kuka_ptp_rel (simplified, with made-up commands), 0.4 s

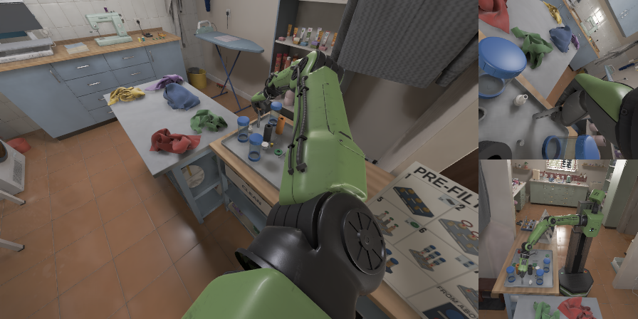R joints -60 119 49 26 112, 512 -689 100, -1 -25 -97, 100 -4 0, 2, tips 15 35 124, 16 61 125, 6 43 70, -10 40 62. Torso joints 632. Base. Head -49 48. Camera 102 -59 565, 44 -50 -75, -75 -66 0

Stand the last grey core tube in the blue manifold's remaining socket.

PTP_REL {A1 0.75, A2 -0.12, A3 -0.48, A4 1.48, A5 -1.44}
GRIP(0.0)
SET_middle({middle_x 0.1, middle_y 0.2, middle_z -4.0})
SET_ring({ring_x 0.0, ring_y 1.3, ring_z -3.8})
